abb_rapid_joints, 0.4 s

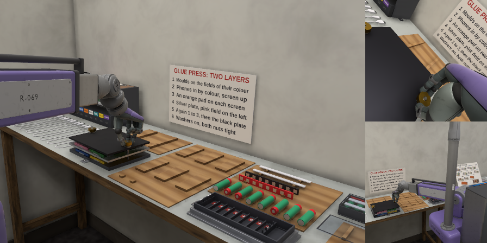R joints -26 84 76 -9 -48 15, 655 283 875, 1 0 -100, 97 25 1, 20, tips 17 30 121, 23 65 123, 6 66 122, -8 30 73, -17 31 65. Torso joints 633. Base. Camera 0 -559 1237, 71 65 -27, 68 -74 2
MoveAbsJ [-25.6,84.1,76.5,-9.2,-47.7,15.2], vmax, fine, tool0;
g_MoveTo 20.4;
Set_thumb [16.7,30.3,120.6];
Set_index [23.5,65.3,122.6];
Set_middle [5.8,66.0,121.8];
Set_ring [-8.3,29.8,73.5];
Set_little [-16.7,30.9,64.7];
Set_torso [633.0];
Set_base [0.0,0.0,0.0];

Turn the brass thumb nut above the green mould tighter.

MoveAbsJ [-32.2,84.6,111.7,-33.2,-66.1,64.8], vmax, fine, tool0;
g_MoveTo 4.8;
Set_thumb [17.6,53.1,111.7];
Set_index [21.6,53.8,119.5];
Set_middle [5.6,53.0,117.4];
Set_ring [-8.1,28.1,67.3];
Set_little [-16.4,30.0,59.2];
Set_base [0.0,0.1,0.0];
